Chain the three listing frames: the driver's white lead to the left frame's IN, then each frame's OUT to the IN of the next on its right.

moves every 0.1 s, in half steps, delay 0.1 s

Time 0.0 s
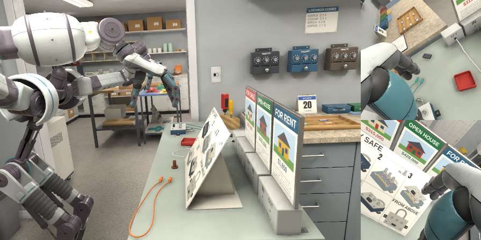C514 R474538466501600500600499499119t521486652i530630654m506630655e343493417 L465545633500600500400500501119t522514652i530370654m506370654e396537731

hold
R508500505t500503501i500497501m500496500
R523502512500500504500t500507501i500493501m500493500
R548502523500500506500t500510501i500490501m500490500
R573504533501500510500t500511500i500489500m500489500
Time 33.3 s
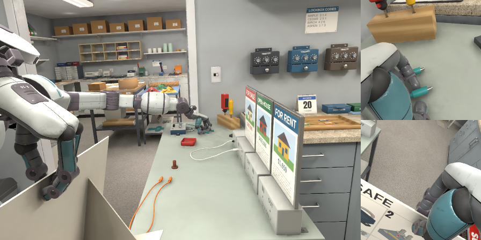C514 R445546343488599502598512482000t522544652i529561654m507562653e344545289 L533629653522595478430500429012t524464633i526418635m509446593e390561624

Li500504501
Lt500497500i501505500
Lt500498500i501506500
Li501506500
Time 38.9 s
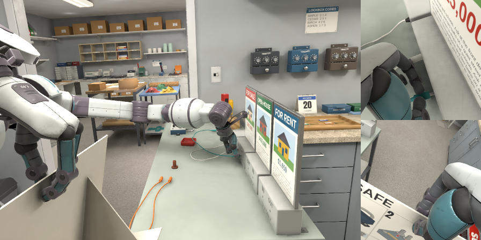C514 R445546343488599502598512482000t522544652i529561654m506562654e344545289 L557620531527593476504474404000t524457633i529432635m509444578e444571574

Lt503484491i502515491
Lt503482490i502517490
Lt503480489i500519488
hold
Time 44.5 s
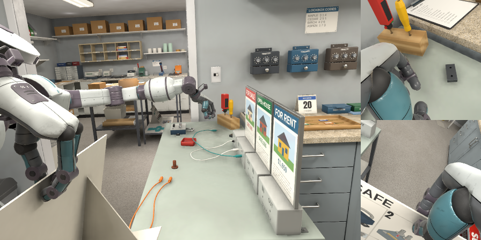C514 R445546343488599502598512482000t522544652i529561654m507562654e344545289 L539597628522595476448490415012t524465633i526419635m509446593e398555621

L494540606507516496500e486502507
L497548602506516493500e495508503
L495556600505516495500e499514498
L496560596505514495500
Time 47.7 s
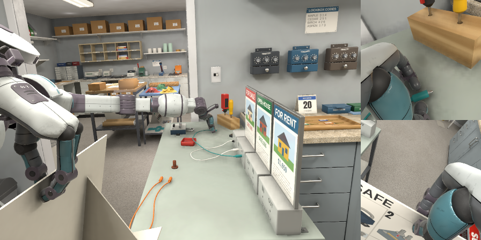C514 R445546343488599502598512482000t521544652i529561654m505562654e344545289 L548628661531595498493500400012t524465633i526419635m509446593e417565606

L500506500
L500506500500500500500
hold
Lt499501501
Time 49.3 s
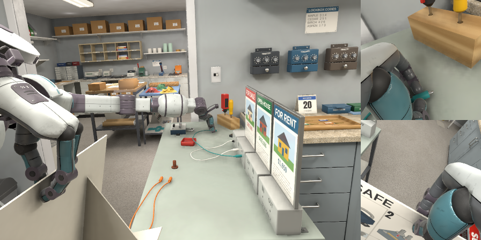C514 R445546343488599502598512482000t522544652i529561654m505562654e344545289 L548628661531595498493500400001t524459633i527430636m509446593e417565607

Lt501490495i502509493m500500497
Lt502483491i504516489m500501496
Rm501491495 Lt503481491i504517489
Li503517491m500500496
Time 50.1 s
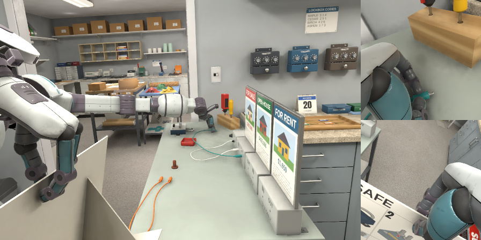C514 R445546343488599502598512482000t521544652i529561654m504562654e344545289 L547628661531595498493500400000t524457632i527432635m509446585e417565607

L500442467494500500500m500500496
Rt502529488m502491494 L500432442491502502500m500500496
L502430420491502502500t502490496i502509495m500499497
L503438408491502504500t502488495i502511494e496476509
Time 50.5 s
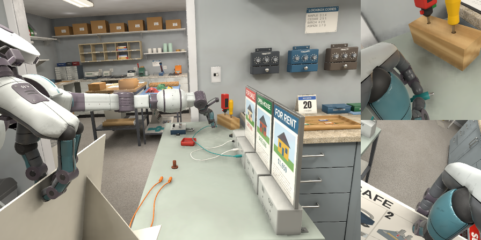C514 R445546343488599502598512482000t521544652i529561653m506562654e344545289 L548617653530595493493495400000t523457633i527431635m509446580e415562609

Rm500489493 L503448400491502504500t503486493i503513492m500498499e499480506
L502456395491500504500t503484492i503515491e504484501
L501460391491502504500t503483491i502517490
Rm502492496 L502462389491502504500t503480489i500518488
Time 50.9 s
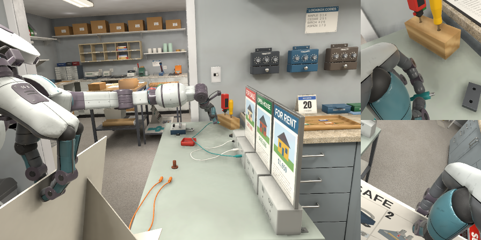C514 R445546343488599502598512482000t521544652i529561653m504562653e344545289 L548607633529595488493490401000t524457633i530432635m509444579e414559611

Rm502494497 L502464389491502504500t504481489
L502466389493502504500e520490487
Rm501491495 L502470389493502504500
L502470387493502504500
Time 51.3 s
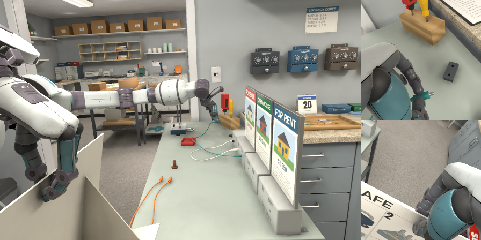C514 R445546343488599502598512482000t521544652i529560653m505563654e344545289 L548600610527595484492485401000t523457633i529432635m509444579e416558609

L500474386493502504500
L502472387493502504500e531494475
L502474387493502504500e532494473
L500476386493502504500e535496470
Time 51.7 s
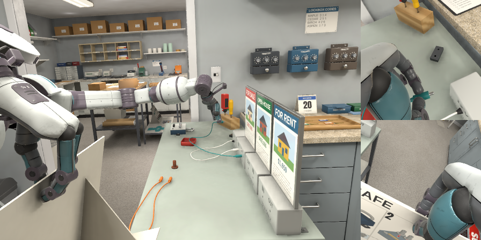C514 R445546343488599502598512482000t521544652i529560653m504562653e344545289 L548594588525594479491481402000t523457632i529432635m509444579e421557605

L498478386493500502500e535500468
L500480386491500502500e536500466
L499486384491500502500e539502462
L498490386493502502500e539502460
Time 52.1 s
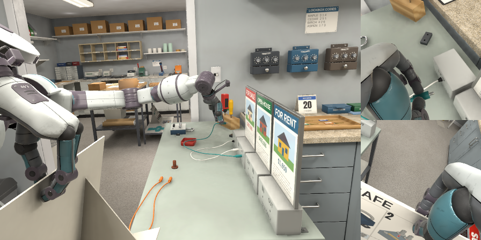C514 R445546343488599502598512482000t521544652i529560653m504562653e344545289 L547590565524594475491476403000t523457632i529432635m509444579e427557599

L497496384493500502500t505482490i503516490e538506458
L496498386491500502500i503517490e539510454
L496506386489500501500t504485492i502513492m500500499e537514454
L495514389489500501500t503489495i502510495m500500498e532518455
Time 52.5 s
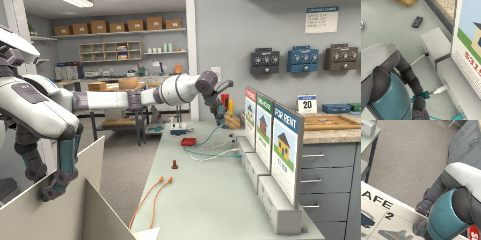C514 R445546343488599502598512482000t521544652i529560653m504562653e344545289 L546589541524592470491471405000t524457632i527432635m509444579e435558591

L495526389489498501500t502492496i501507496e530522454
L495530391490498499500m500500499e528526454
L492538393488498499500m500500501e524532456
L491544397488498499500e522536454
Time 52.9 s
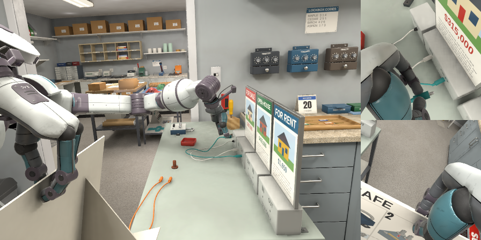C514 R445546343488599502598512482000t521544652i529560653m504562653e344545289 L545594519524590464492465407000t525457633i527431635m509444577e441562581

L492552401485496500500e518540455
L492556401485496500500e516542454
L492560403486496498500t503490495i502509495e513544456
L491562407486496498500t502491496i501508496e511542457
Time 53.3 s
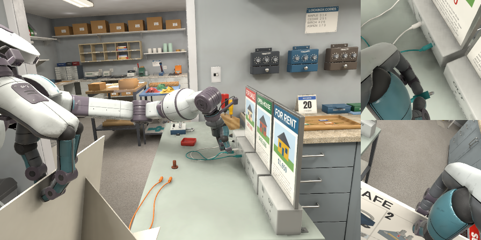C514 R445546343488599502598512482000t521544652i529560653m504562653e344545289 L543604498525586457495456410000t525457632i527431635m509444578e445570572

L491558415486496498500
L492550426488496499500t502490496
L494542443490496499500t502491496
L496528460492498498500
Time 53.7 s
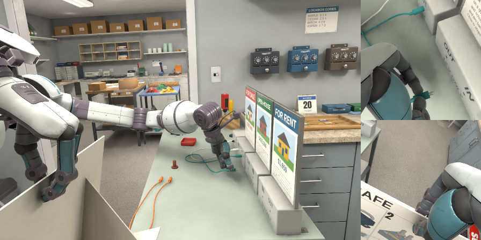C514 R445546343488599502598512482000t521544652i529560653m504562653e344545289 L542616481527582450497449414000t525457633i527431635m509444578e446578564

L499516481
hold
hold
hold
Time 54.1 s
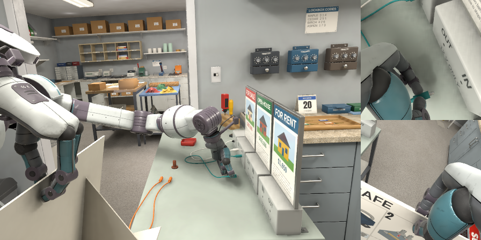C514 R445546343488599502598512482000t521544652i529560653m504562653e344545289 L542618477528581448497447415000t525457633i527431635m509444578e447582561

L513504499501498504500
L530510497500498506500
L545510495500498506500
L550510496500500506500
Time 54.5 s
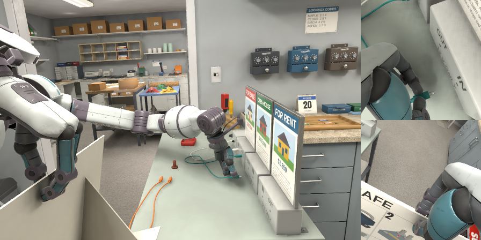C514 R445546343488599502598512482000t521544652i529560653m504562653e344545289 L545620477526582449499447415000t525457633i527431635m509444578e448581558

L548504498t503489495i502510494e522480464
L539502500t503487494i503512493m500500501e517482473
L527500501t503485493i503513492
L516500500t503483492i503515491
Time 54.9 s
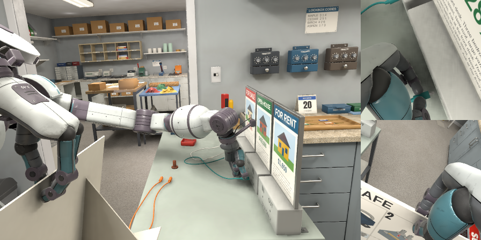C514 R445546343488599502598512482000t521544652i529560653m504562653e344545289 L554621476524582449501447415000t525457633i529431635m509444578e452578551

L508500500t502487493i499513492m500500499
Lt503488494i499512493
Lt504486493i503514492
Lt504484492i503515491
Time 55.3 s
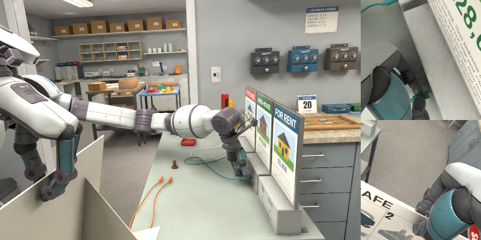C514 R445546343488599502598512482000t521544652i529560653m504562653e344545289 L555620476524582449500447415000t524456633i527431635m509444578e453577549

Lt504482490i504517489m500500501
L504500499t504481489i503518488
L511500499t504479489i503520488
L513500497
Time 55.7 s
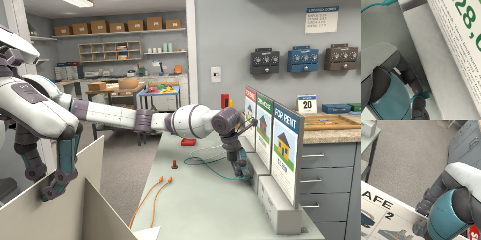C514 R445546343488599502598512482000t521544652i529560653m504562653e344545289 L556620476524582449500447415000t524456632i528431635m509444579e453577549

L511498497
L509498496
L511498497
hold
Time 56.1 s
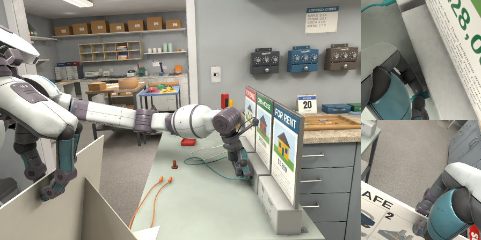C514 R445546343488599502598512482000t521544652i529560653m504562653e344545289 L556620476524582449501447415000t523456632i527431636m509444579e453577548

L511500499500500500500
hold
L509500496
L509500496
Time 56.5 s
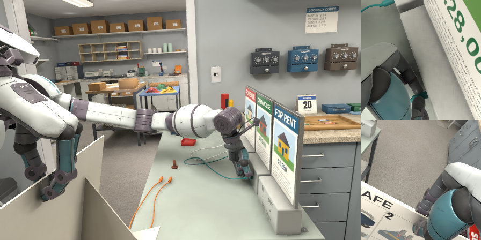C514 R445546343488599502598512482000t521544652i529560653m504562653e344545289 L557620476525582449501447415000t523456633i527431636m509444579e453577547

L509500496
hold
hold
L498502501
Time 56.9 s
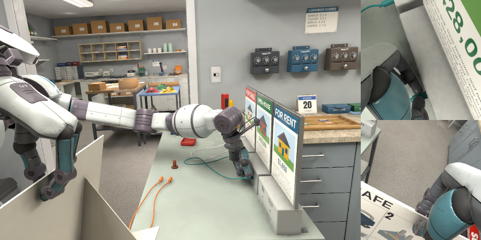C514 R444546343488599502598512482000t521544652i529560653m504562653e344545289 L558620476525582449501447415000t523456633i527431636m509444579e453577547

L493502502
hold
hold
hold
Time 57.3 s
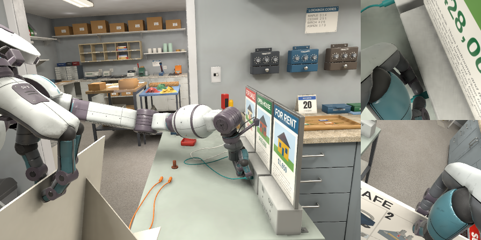C514 R445546343488599502598512482000t521544652i529560653m504562653e344545289 L557620476525582449501447415000t524456633i527431636m509444579e453577548

Lt502489495i502511494
L496500501t499500500i500501500
Lt500501500i500499500
L496498501
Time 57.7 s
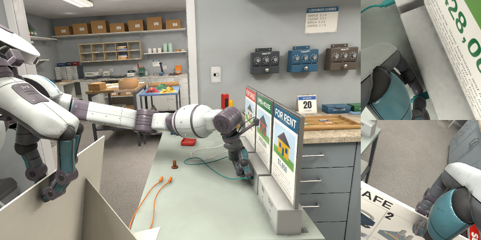C514 R445546343488599502598512482000t521544652i529560653m504562653e344545289 L557620476524582449501447415000t524457633i527431636m509444579e453577548

L496496501t500500499i500499499
L495494503500502498500t500501499
L494486507501502496500t500505499i500495499m500500501
L493480511501504494500t500508500i499489499m500501506
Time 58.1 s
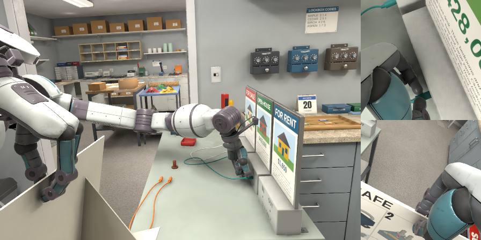C514 R445546343488599502598512482000t521544652i529560653m504562653e344545289 L556619477525582449500447415001t525458633i527429636m509444579e453577549

L493474513503510486500t500508501i499489500m500500507
L491474510505518479500t500504501i499494500m500500507
L488476507505524472500t500500501m500500507
L487482503505528470500m500501506
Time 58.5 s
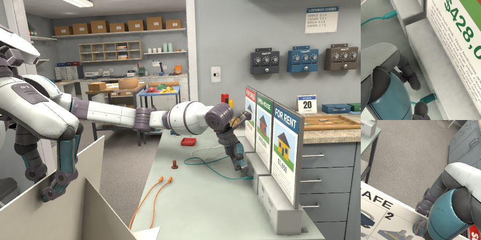C514 R445546343488599502598512482000t521544652i529560653m504562653e344545289 L555614479529581449487451414014t524466633i526419635m509444586e451577555

L485488500505528470500m500501505e471506559
L484490498505528470500e471504557
L481490495504528470500
L475492492503530472500m500500501
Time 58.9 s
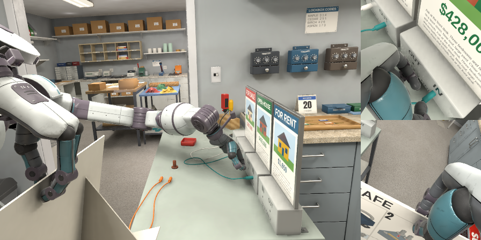C514 R445546343488599502598512482000t521544652i529560653m504562653e344545289 L552611478535577446461460417012t524465634i526419635m509445592e446578566

L472492489503530474500
L470492488503532474500
L468492490503532474500
L465494491503532474500e462506550
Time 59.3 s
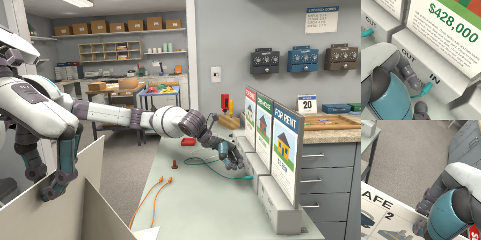C514 R445546343488599502598512482000t521544652i529560653m504562653e344545289 L547609476537571440437472428012t524465634i526419635m509445593e439580576

L461492492503532474500e460502550
L460492494503532474500e458502551
L458492495502532476500
L457494497502532476500
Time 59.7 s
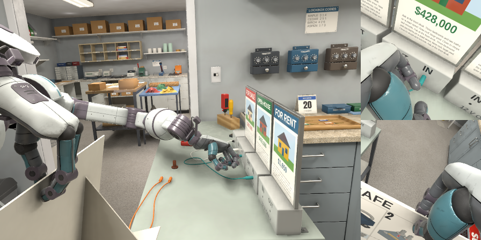C514 R445546343488599502598512482000t521544652i529560653m504562653e344545289 L539608474535567435419487443012t524464634i526419635m509445593e431581586

L457490499500534475500
L456492503500534475500
L457490508500534475500e452490550
L456492509500534475500e455484548
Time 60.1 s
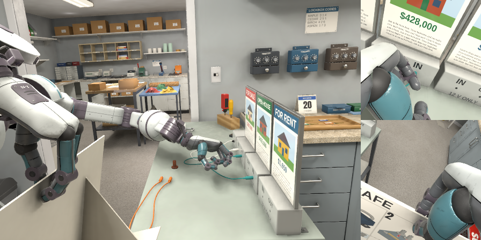C514 R445546343488599502598512482000t521544652i529560653m504562653e344545289 L530606474530563428407503463012t524464634i526419635m509445593e423582595

L458492512500534477500
L457492514502534478500
L459490516502534478500
L459490516502534478500
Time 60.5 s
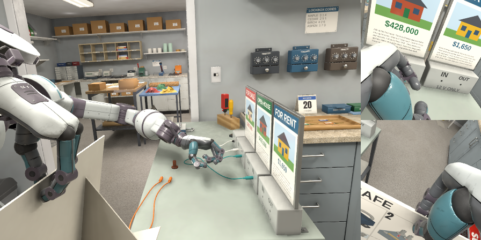C514 R445546343488599502598512482000t521544652i529560653m504562653e344545289 L521604475523560423403519486012t524465634i526419635m509445593e414578604

L461490517500534477500
L463492517502536478500
L464494518502536478500
L467494516502534478500
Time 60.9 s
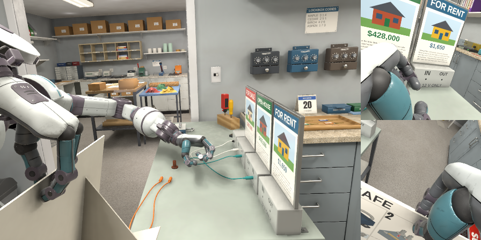C514 R445546343488599502598512482000t521544652i529560653m504562653e344545289 L513602478514558420407535509012t524465634i526419635m509445593e408571611

L467496514504534478500
L468496511504536478500
L472496511505536479500
L471500509505536481500e518446494
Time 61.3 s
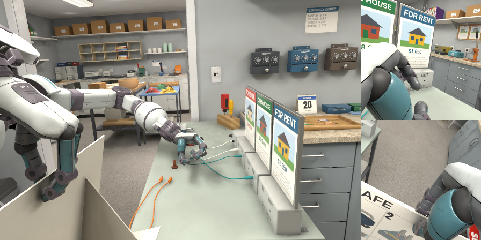C514 R445546343488599502598512482000t521544652i529560653m504562653e344545289 L505601481504558419419549531012t524465634i526419635m509445593e409556614

L475500508505536481500e516460494
L474502506505536481500e522470487
L478500505505536479500e524468486
L479500503507536479500
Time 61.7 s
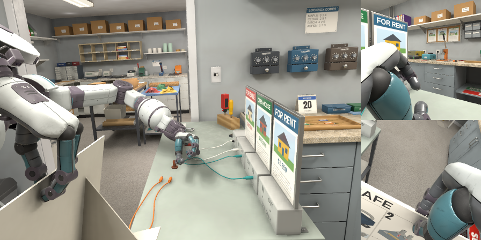C514 R445546343488599502598512482000t521544652i529560653m504562653e344545289 L499601482494561421437559550012t524465634i526419635m509445593e412549613

L481502501507536479500
L484500500507536479500
L484502498507536481500
L486500498507534481500
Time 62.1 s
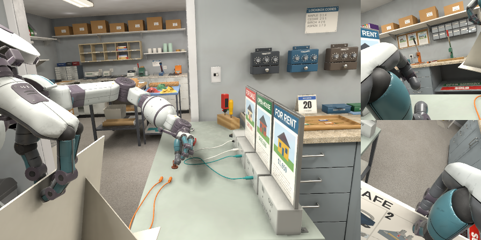C514 R445546343488599502598512482000t521544652i529560653m504562653e344545289 L494602483485566427461564566012t524465634i526419635m509445593e417544610

L486502497507536481500
L486502497507536479500
L489502495507536479500
L491502496509536482500
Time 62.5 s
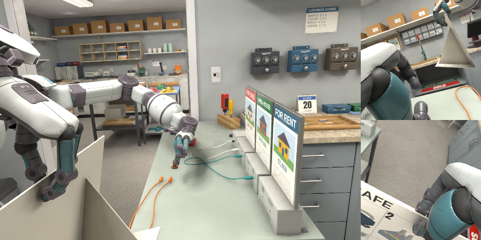C514 R445546343488599502598512482000t521544652i529560653m504562653e344545289 L490602482478572434487565575012t524465634i526419635m509445593e423542605

L491502496509536482500
L491502496509536482500e541478459
L491504494509536482500e540476458
L493502494510538484500
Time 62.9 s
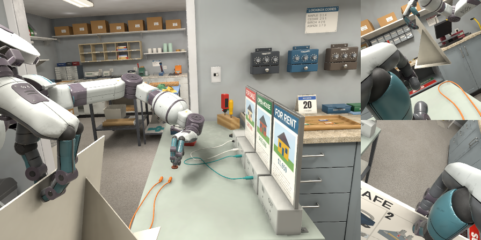C514 R445546343488599502598512482000t521544652i529560653m504562653e344545289 L488603482473578444515561578012t524465634i526419635m509445593e429539598

L493506496510538484500
L493506496510538484500
L493506496510538484500
L491506496512538486500
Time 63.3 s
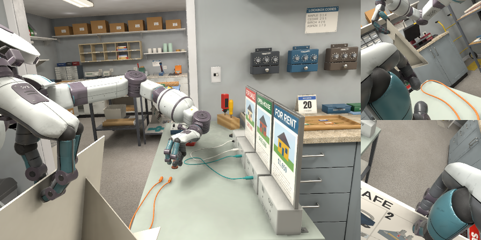C514 R445546343488599502598512482000t521544652i529560653m504562653e344545289 L485605482470585457541553574012t524465634i526419635m509445593e437535590

L493508496512538486500
L492510498511538488500e534478449
L492512498511538488500e532476448
L492512498513538489500
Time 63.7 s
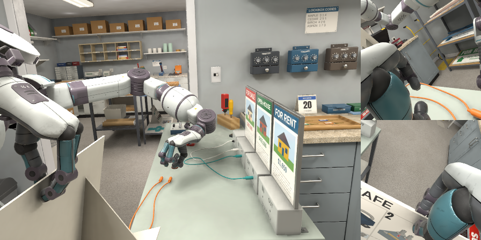C514 R445546343488599502598512482000t521544652i529560653m504562653e344545289 L483607482468590471564543564012t524465634i526419635m509445593e443532581

L492512498513538489500
L494512499513538491500
L494514500513538491500
L496514501515538491500
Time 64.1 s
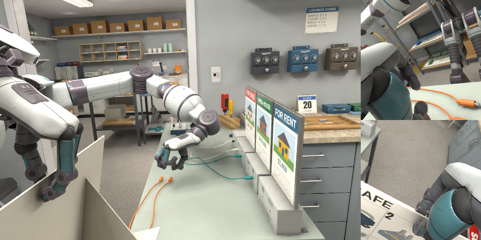C514 R445546343488599502598512482000t521544652i529560653m504562653e344545289 L482610483469594487582533547012t524465634i526419635m509445593e449529571

Rt501529488 L496514501514538493500
L496512501514534495500
L496512499512528495500
L498508500509522496500e513488464
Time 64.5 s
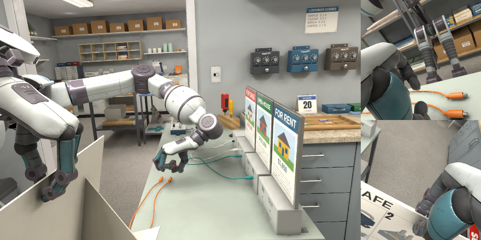C514 R445546343488599502598512482000t521544652i529560653m504562653e344545289 L481613484472596502592526528012t524465634i526419635m509445593e453527561

Le508490477
L500502500
hold
hold
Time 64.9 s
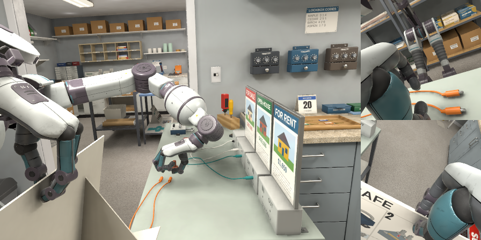C514 R445546343488599502598512482000t521544652i529560653m504562653e344545289 L481614484474596507594524522012t524465634i526419635m509445593e455525557

hold
L500502506504510499500
L499506512509518498500
L500512516513528499500
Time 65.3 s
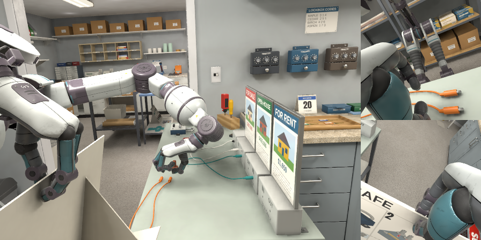C514 R445546343488599502598512482000t521544652i529560653m504562653e344545289 L481614485474596510595524519012t524465634i526419635m509445593e455525556

L501516519515534498500
L503522521516538496500
L500528523516536496500
L499538520514532495500
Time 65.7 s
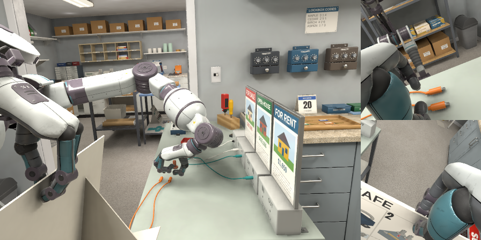C514 R445546343488599502598512482000t521544652i529560653m504562653e344545289 L481618490480595524598521499012t524465634i526419635m509445593e457525549

L500544516512528495500e510508468
L499540512509520496500e509510473
L500528506e507510481
L504514501
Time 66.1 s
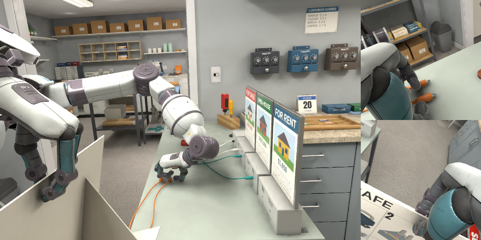C514 R445546343488599502598512482000t521544652i529560653m504562653e344545289 L481626494487593534597519484012t524465634i526419635m509445593e459527544

L508506500
L509502498
L509500498499500498500
L509500498498500491500
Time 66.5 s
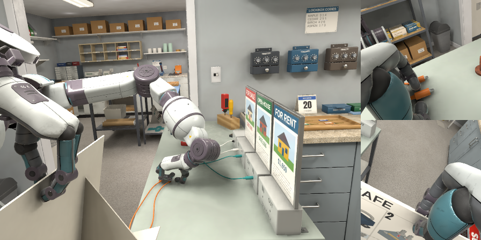C514 R445546343488599502598512482000t521544652i529560653m504562653e344545289 L483627493488593534597519484012t524465634i526419635m509445593e459528542

L509500498497500487500
L509502498496500476500
L506504500495500470500
L504504501497500479500
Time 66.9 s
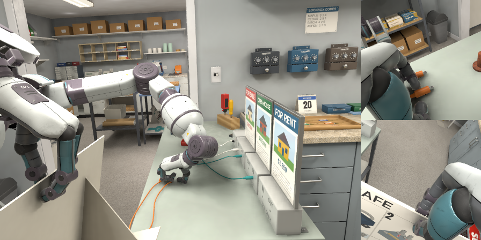C514 R445546343488599502598512482000t521544652i529560653m504562653e344545289 L485628493499595532598507483012t524465634i526419635m509445593e459525544

L500506500498500491500
hold
hold
hold
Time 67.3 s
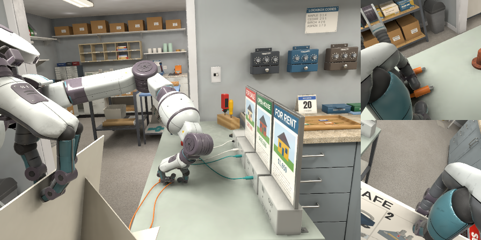C514 R445546343488599502598512482000t521544652i529560653m504562653e344545289 L486629493506595531599500483012t525464633i526419635m509445593e458523546

Lt499501500
hold
Lt499498500i500503500
L500500500500502500500t500496500i501505500
